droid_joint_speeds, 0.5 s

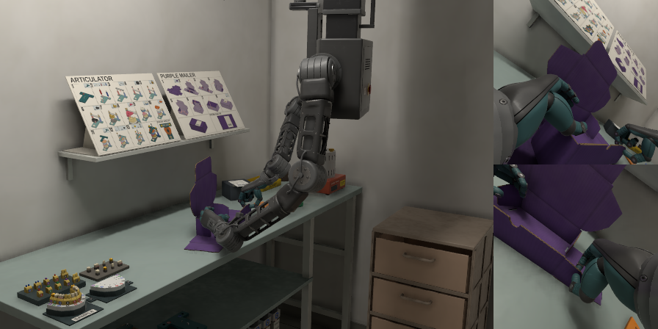R joints 52 35 -116 105 -9 -64 108, 379 -87 44, 10 2 -100, 98 15 10, 0, tips 18 38 106, 19 52 108, 6 44 63, -10 42 56. L joints -5 16 -12 59 -38 61 112, 422 142 84, 11 -99 -11, -95 -7 -32, 44, tips 17 -17 124, 21 -76 125, 4 -75 125, -13 -77 122. Torso joints 588. Base. Camera -300 1972 671, 31 -93 -20, -95 -32 0

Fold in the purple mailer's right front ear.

[0.20, 0.11, -0.17, -0.02, -0.13, 0.59, -0.25, 1.00, 0.000, 0.000, 0.000, 0.000, 0.000, 0.000, 0.000, 0.000, 0.000, 0.000, 0.000, 0.000, 0.00, -0.01, 0.00, -0.01, 0.00, 0.00, 0.00, 0.52, 0.000, 0.000, 0.000, 0.000, 0.000, 0.000, 0.000, 0.000, 0.000, 0.000, 0.000, 0.000, 0.001, 0.000, 0.000, 0.000]
